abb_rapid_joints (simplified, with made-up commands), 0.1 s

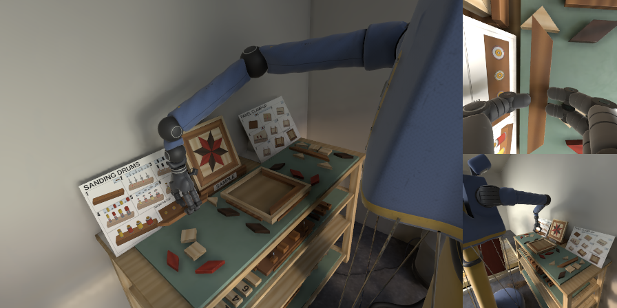R joints 87 5 -112 76 -67 1 -4, 809 111 76, 1 0 -100, -97 25 -1, 25, tips 0 -27 159, 15 21 160, -15 21 160. Torso joints 890. Camera 132 752 773, 49 -74 -46, -86 -51 -10
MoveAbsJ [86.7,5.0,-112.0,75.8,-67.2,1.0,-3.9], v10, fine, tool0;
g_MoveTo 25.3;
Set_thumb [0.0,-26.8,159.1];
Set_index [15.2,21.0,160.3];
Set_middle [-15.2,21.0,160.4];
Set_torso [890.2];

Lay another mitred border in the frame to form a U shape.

MoveAbsJ [88.3,10.8,-112.0,83.2,-67.5,0.2,-2.8], v300, fine, tool0;
g_MoveTo 10.3;
Set_thumb [0.0,-19.1,155.2];
Set_index [15.2,14.8,157.7];
Set_middle [-15.2,15.2,157.6];
Set_torso [888.9];
